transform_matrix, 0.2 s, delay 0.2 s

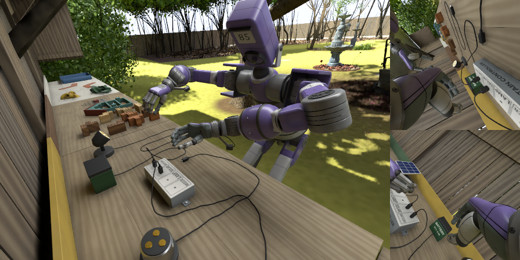R 559 -241 223, 56 1 -83, 75 43 50, 23, tips 15 27 124, 21 66 125, 4 66 125, -12 67 122. L 578 -12 156, 99 -1 -17, 1 100 1, 23, tips 15 -28 124, 21 -66 125, 4 -66 126, -12 -67 122. Base. Camera 871 519 513, -52 -73 -45, -79 60 -7
right matrix: -0.366 0.747 0.556 0.559 0.901 0.434 0.009 -0.241 -0.235 0.504 -0.831 0.223; gripper: 0.023; thumb: 0.015 0.027 0.124; index: 0.021 0.066 0.125; middle: 0.004 0.066 0.125; ring: -0.012 0.067 0.122
left matrix: -0.169 0.013 0.986 0.578 0.012 1.000 -0.011 -0.012 -0.986 0.010 -0.169 0.156; gripper: 0.023; thumb: 0.015 -0.028 0.124; index: 0.021 -0.066 0.125; middle: 0.004 -0.066 0.126; ring: -0.012 -0.067 0.122
base: 0.000 0.000 0.000

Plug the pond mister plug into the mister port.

right matrix: -0.515 0.199 0.834 0.573 0.567 0.809 0.157 -0.199 -0.643 0.554 -0.529 0.204; index: 0.021 0.065 0.126; ring: -0.012 0.066 0.122
left matrix: -0.170 0.011 0.985 0.575 0.012 1.000 -0.009 0.101 -0.985 0.010 -0.170 0.189
